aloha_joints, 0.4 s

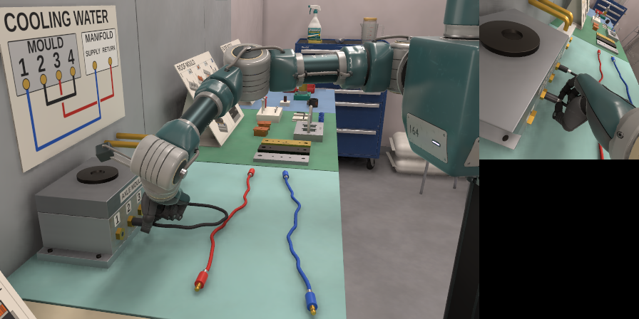R joints 90 7 -110 67 -104 105 -6, 612 -58 33, 28 -8 -96, -31 -95 -1, 0, tips 18 38 106, 19 58 108, 6 45 62, -10 43 56, -22 42 51. Torso joints 627. Base. Camera 532 715 456, -12 -93 -34, -99 12 0
[1.567, 0.121, -1.925, 1.175, -1.814, 1.828, -0.104, 0.00, 0.018, 0.038, 0.106, 0.019, 0.058, 0.108, 0.006, 0.045, 0.062, -0.010, 0.043, 0.056, -0.022, 0.042, 0.051, 0.627, 0.000, 0.000, 0.000]

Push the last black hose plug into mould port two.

[1.576, 0.122, -1.922, 1.171, -1.810, 1.833, -0.115, 0.03, 0.017, 0.033, 0.107, 0.018, 0.061, 0.108, 0.006, 0.044, 0.072, -0.010, 0.040, 0.064, -0.021, 0.039, 0.058, 0.627, 0.000, 0.000, 0.000]
